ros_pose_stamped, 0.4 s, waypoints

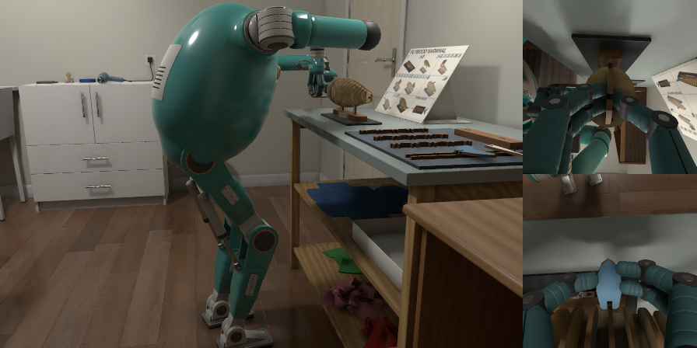R 396 92 883, 1 3 -100, 24 97 3, 19, tips 0 -21 130, 12 14 131, -12 18 131. L 518 166 905, -21 -86 -46, 97 -24 1, 0, tips 0 8 145, 12 -9 146, -12 -9 146. Base. Camera -480 -1473 1017, 37 90 -24, 92 -38 -1
right_pose: {position: {x: 0.3959, y: 0.0916, z: 0.8825}, orientation: {x: 0.119, y: 0.993, z: 0.016, w: 0.003}}
right_gripper: {position: 0.0193}
right_thumb: {thumb_x: 0.0000, thumb_y: -0.0206, thumb_z: 0.1301}
right_index: {index_x: 0.0115, index_y: 0.0140, index_z: 0.1315}
right_middle: {middle_x: -0.0115, middle_y: 0.0176, middle_z: 0.1314}
left_pose: {position: {x: 0.5182, y: 0.1664, z: 0.9050}, orientation: {x: 0.675, y: 0.525, z: -0.406, w: 0.322}}
left_gripper: {position: 0.0000}
left_thumb: {thumb_x: 0.0000, thumb_y: 0.0083, thumb_z: 0.1452}
left_index: {index_x: 0.0115, index_y: -0.0087, index_z: 0.1458}
left_middle: {middle_x: -0.0115, middle_y: -0.0088, middle_z: 0.1460}
base: {forward: 0.0000, left: 0.0000, turn_left: 0.000}

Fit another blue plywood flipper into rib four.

right_pose: {position: {x: 0.4009, y: 0.0899, z: 0.8857}, orientation: {x: 0.110, y: 0.994, z: 0.012, w: 0.018}}
right_gripper: {position: 0.0055}
right_thumb: {thumb_x: 0.0000, thumb_y: -0.0079, thumb_z: 0.1230}
right_index: {index_x: 0.0115, index_y: 0.0027, index_z: 0.1252}
right_middle: {middle_x: -0.0115, middle_y: 0.0086, middle_z: 0.1278}
left_pose: {position: {x: 0.5182, y: 0.1665, z: 0.9052}, orientation: {x: 0.673, y: 0.530, z: -0.403, w: 0.322}}
left_thumb: {thumb_x: 0.0000, thumb_y: -0.0115, thumb_z: 0.1354}
left_index: {index_x: 0.0115, index_y: 0.0070, index_z: 0.1381}
left_middle: {middle_x: -0.0115, middle_y: 0.0088, middle_z: 0.1373}
base: {forward: 0.0000, left: -0.0002, turn_left: 0.000}
